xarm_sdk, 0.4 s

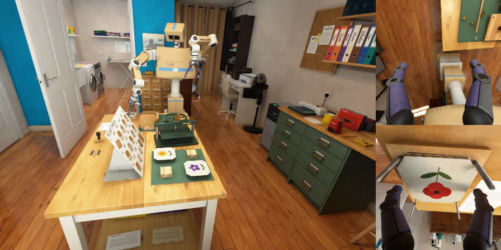R 425 -465 842, -2 -38 -93, 100 4 -3, 126, tips 0 -83 141, 0 82 143. L 389 128 1183, 0 0 -100, 0 -100 0, 126, tips 0 75 146, 0 -74 147. Base. Camera 2044 -182 1464, -90 15 -41, 15 99 5
right.set_servo_cartesian([425.3, -464.7, 841.6, -177.9, 22.2, 93.0])
right.set_gripper_position(850)
right.move_thumb(0.0, -82.9, 141.4)
right.move_index(0.0, 81.6, 142.9)
left.set_servo_cartesian([389.0, 127.7, 1183.1, -179.9, 0.1, 0.0])
left.set_gripper_position(850)
left.move_thumb(0.0, 74.6, 146.0)
left.move_index(0.0, -74.1, 146.5)
base.move(0.0, 0.0, 0.0)

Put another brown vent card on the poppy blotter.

right.set_servo_cartesian([456.9, -440.5, 886.9, -187.1, 11.8, 79.1])
right.move_thumb(0.0, -81.9, 142.0)
right.move_index(0.0, 80.8, 142.7)
left.set_servo_cartesian([388.9, 128.0, 1183.1, -179.9, 0.1, 0.0])
base.move(-0.1, -0.2, 0.0)
